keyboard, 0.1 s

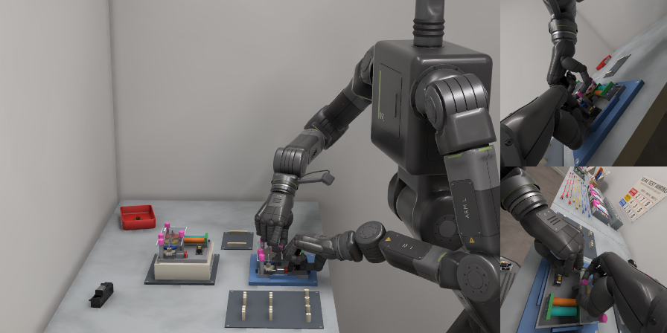R 67 713 1816, -3 100 -7, -37 -7 -93, 2, tips 17 35 107, 18 57 108, 6 45 63, -10 43 56, -22 42 51. L 96 740 1784, -55 81 18, 70 57 -43, 0, tips 21 -44 80, 17 -50 125, 6 -44 74, -10 -40 66, -22 -39 59. Base. Camera 762, 0 27 96, 100 0 0

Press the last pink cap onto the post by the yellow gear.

R> thumb -1 -1 0 index -1 1 0 L> a1 r5 index 1 4 -2
